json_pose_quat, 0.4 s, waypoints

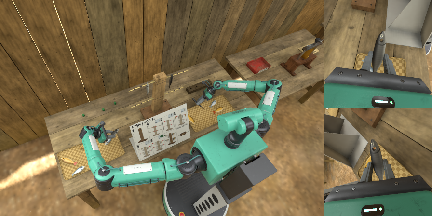R 524 -198 99, -1 71 -71, 70 -50 -51, 28. L 546 498 109, 0 -71 -70, -100 2 -2, 28. Base. Camera -148 596 1481, 45 -31 -84, -47 -88 8
{"right": {"position": [0.524, -0.198, 0.099], "rotation": [0.355, -0.856, -0.349, -0.141], "gripper": 0.028}, "left": {"position": [0.546, 0.498, 0.109], "rotation": [0.268, 0.643, -0.662, 0.276], "gripper": 0.028}, "base": [0.000, 0.000, 0.000]}

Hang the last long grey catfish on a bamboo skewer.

{"right": {"position": [0.565, -0.181, 0.120], "rotation": [0.449, -0.722, -0.448, -0.278], "gripper": 0.026}, "left": {"position": [0.596, 0.442, 0.128], "rotation": [0.373, 0.593, -0.603, 0.380], "gripper": 0.026}}
